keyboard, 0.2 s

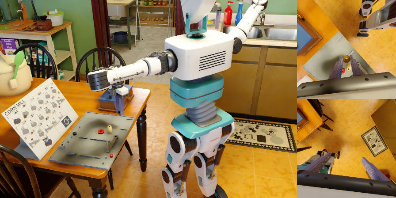R 383 517 1841, 0 100 0, 86 0 51, 128. L -187 854 1381, 0 100 0, 68 0 -73, 29. Base. Camera 1732, -1 49 87, 100 3 0

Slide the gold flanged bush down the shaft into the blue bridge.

L> a6 r29 w34 q3 x29
